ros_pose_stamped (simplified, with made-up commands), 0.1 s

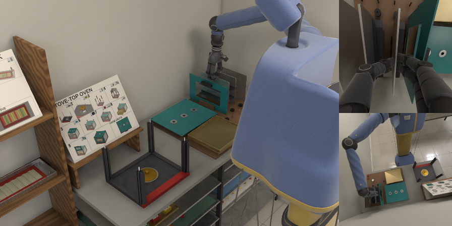R 865 -636 193, 0 6 -100, 1 100 6, 0, tips 0 -11 176, 15 9 178, -15 9 177. Base. Camera -581 1253 1440, 59 -60 -54, -72 -69 -2
pose: {position: {x: 0.8647, y: -0.6358, z: 0.1931}, orientation: {x: -0.003, y: -1.000, z: -0.028, w: 0.001}}
gripper: {position: 0.0000}
thumb: {thumb_x: 0.0000, thumb_y: -0.0112, thumb_z: 0.1760}
index: {index_x: 0.0152, index_y: 0.0086, index_z: 0.1779}
middle: {middle_x: -0.0152, middle_y: 0.0087, middle_z: 0.1774}
base: {forward: 0.0000, left: 0.0000, turn_left: 0.000}

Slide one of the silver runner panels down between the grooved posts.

pose: {position: {x: 0.8650, y: -0.6357, z: 0.2048}, orientation: {x: -0.003, y: -1.000, z: -0.028, w: 0.000}}
thumb: {thumb_x: 0.0000, thumb_y: 0.0182, thumb_z: 0.1592}
index: {index_x: 0.0152, index_y: -0.0142, index_z: 0.1660}
middle: {middle_x: -0.0152, middle_y: -0.0132, middle_z: 0.1666}
